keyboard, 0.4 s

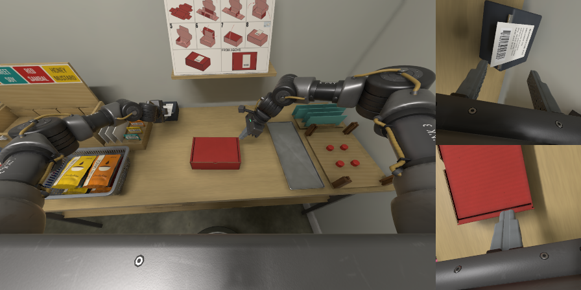R 117 545 447, -41 91 1, 1 0 100, 0. L -304 556 641, -1 64 77, -4 -77 64, 60. Base. Head 0 54. Camera 1532, 0 81 59, 100 0 0

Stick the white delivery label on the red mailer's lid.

L> a2 f7 w9
